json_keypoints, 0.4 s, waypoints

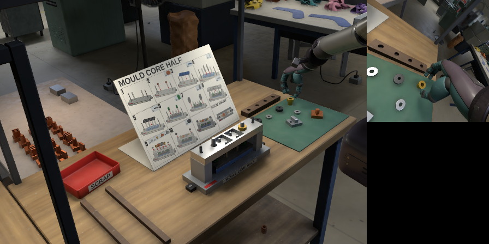R 730 -317 54, 0 0 -100, 100 2 0, 37, tips 15 21 124, 24 72 126, 6 73 125, -10 40 66, -21 39 60. Base. Camera -212 664 702, 76 -41 -50, -50 -87 -6
{"arm": {"points": [729.6, -316.7, 173.5, 701.7, -317.0, 53.4, 758.5, -316.1, 53.7], "thumb": [15.4, 20.7, 124.1], "index": [24.0, 72.4, 125.5], "middle": [6.2, 72.5, 125.2], "ring": [-9.8, 40.0, 65.7], "little": [-21.0, 39.4, 59.7]}, "base": [0.0, 0.0, 0.000]}

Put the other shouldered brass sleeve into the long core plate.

{"arm": {"points": [729.4, -317.1, 149.5, 701.6, -317.3, 29.4, 758.4, -316.4, 29.7], "thumb": [15.3, 20.5, 124.0], "index": [24.1, 72.3, 125.6], "middle": [6.3, 72.8, 125.2], "ring": [-9.8, 39.9, 65.5], "little": [-21.7, 39.5, 59.3]}, "base": [0.1, -0.2, 0.000]}
